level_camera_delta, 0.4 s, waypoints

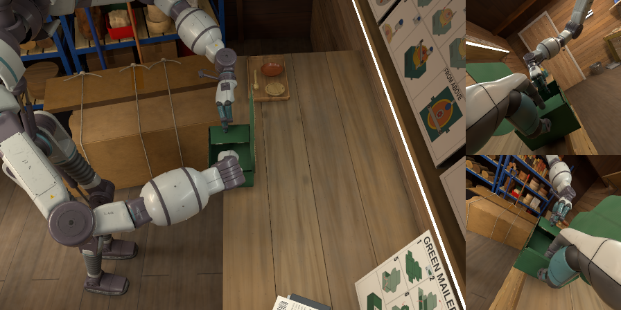R -80 1229 1048, 3 99 17, 5 -17 98, 0, tips 22 47 152, 26 70 153, 9 56 78. L -91 1196 1272, 4 87 -49, -6 49 87, 13, tips 22 -35 152, 23 -82 154, 9 -54 86. Base. Camera 1278, -4 73 68, 100 5 0

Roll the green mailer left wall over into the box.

R500503500500500501500t504530487i504475488m500499501 L500503499502500500496t501499500i500503500m500499496 B500500500
